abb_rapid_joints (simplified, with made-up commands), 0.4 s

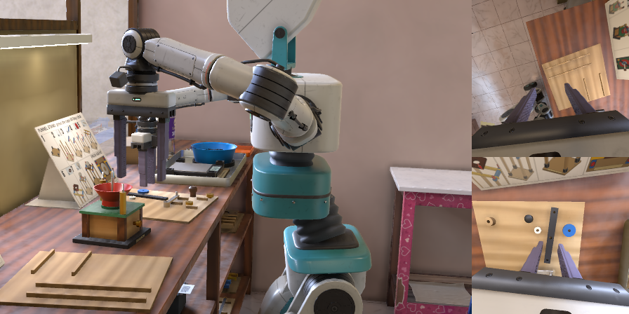R joints 95 68 -104 85 -87 80 -142, 473 -454 61, -1 0 -100, -37 -93 0, 39. L joints 147 70 -125 110 -67 103 113, 370 370 273, 0 0 -100, 97 -24 0, 75. Torso joints 320. Base. Camera 170 1712 573, 1 -98 -19, -100 -1 3
T_ROB_R: MoveAbsJ [94.6,67.7,-104.4,84.8,-87.1,80.4,-141.6], v10, fine, tool0;
T_ROB_R: g_MoveTo 38.8;
T_ROB_L: MoveAbsJ [146.8,70.3,-124.9,109.8,-67.2,102.8,112.7], v10, fine, tool0;
T_ROB_L: g_MoveTo 74.7;
Set_torso [320.3];
Set_base [0.0,0.0,0.0];

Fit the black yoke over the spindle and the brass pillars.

T_ROB_R: MoveAbsJ [95.2,67.3,-106.8,84.8,-86.8,78.4,-141.6], v30, fine, tool0;
Set_base [-0.2,0.0,0.0];
